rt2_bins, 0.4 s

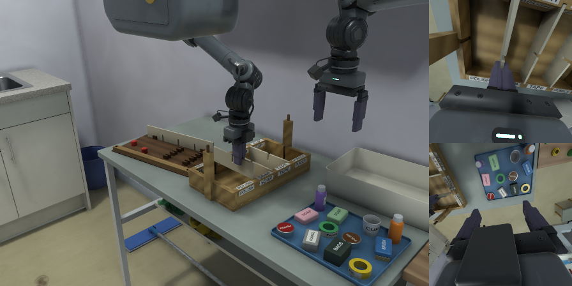R 260 -294 337, 0 0 -100, 0 -100 0, 94. L 260 39 115, 0 0 -100, 100 -1 0, 5. Base. Camera -539 -743 666, 61 69 -40, 74 -67 -3

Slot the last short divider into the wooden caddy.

0 128 128 128 128 128 128 0 128 128 126 128 128 128 255 128 128 128
